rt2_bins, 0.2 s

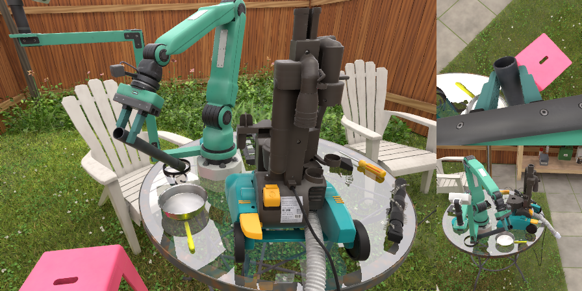R 219 -283 268, 36 -47 -80, -61 -77 18, 30. Camera 826 -182 502, -88 19 -43, 23 97 -4

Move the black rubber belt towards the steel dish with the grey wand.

0 124 131 135 123 123 126 255
